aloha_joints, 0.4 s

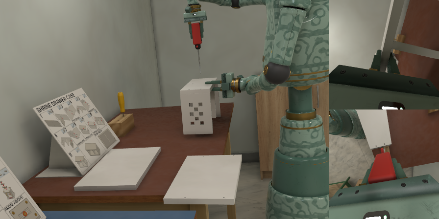R joints 92 58 -81 104 135 -123 3, 439 -307 1231, 0 -1 -100, 100 -7 0, 42. L joints 17 6 -80 81 -62 -70 32, 393 -87 1005, 95 -30 1, 2 1 -100, 17. Torso joints 506. Base. Camera 301 1728 1297, 16 -96 -21, -98 -14 -11
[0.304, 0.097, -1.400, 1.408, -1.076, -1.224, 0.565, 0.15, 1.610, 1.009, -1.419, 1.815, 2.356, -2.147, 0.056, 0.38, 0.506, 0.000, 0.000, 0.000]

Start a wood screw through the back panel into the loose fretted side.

[0.318, 0.065, -1.418, 1.366, -1.087, -1.235, 0.577, 0.00, 1.613, 1.011, -1.419, 1.818, 2.359, -2.149, 0.059, 0.29, 0.506, 0.000, 0.000, 0.000]
